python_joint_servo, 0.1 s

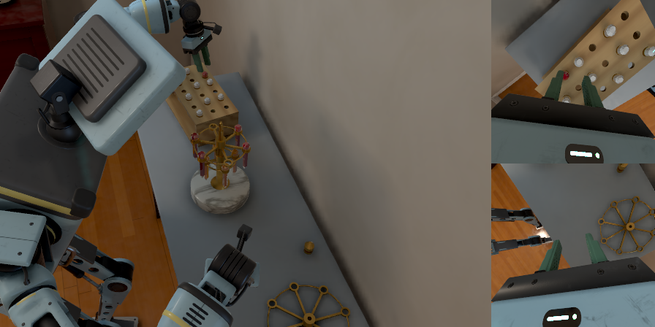R joints 109 52 -74 111 102 -79 -31, 478 -169 221, 1 43 -90, 100 -3 -1, 46. L joints -46 74 78 87 96 -83 -46, 335 680 167, 23 -12 -97, -47 -89 0, 36. Torso joints 404. Base. Camera 481 -730 1220, 1 67 -74, 100 3 5
right.servo_j([1.901, 0.911, -1.293, 1.931, 1.780, -1.379, -0.536])
right.gripper.move(0.046)
left.servo_j([-0.809, 1.295, 1.355, 1.522, 1.674, -1.452, -0.808])
left.gripper.move(0.036)
torso.move(0.404)
base.move(0.000, 0.000, 0.000)

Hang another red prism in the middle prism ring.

right.servo_j([1.899, 0.911, -1.294, 1.931, 1.779, -1.379, -0.537])
left.servo_j([-0.755, 1.298, 1.275, 1.468, 1.660, -1.409, -0.808])
